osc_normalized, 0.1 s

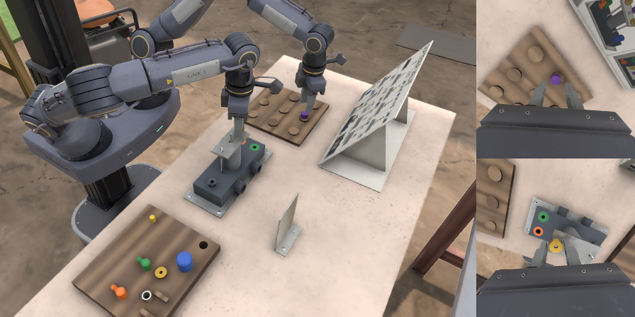R 509 38 148, 0 0 -100, 46 -89 0, 32. L 580 320 71, 0 0 -100, 71 -70 0, 37. Base. Camera 890 -570 806, -36 57 -73, 84 54 1

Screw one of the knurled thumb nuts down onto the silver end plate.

[0.000, 0.000, 0.000, -0.001, 0.001, 0.036, 0.42, 0.000, 0.000, 0.000, 0.000, 0.000, 0.000, 0.33, 0.000, 0.000, 0.000]
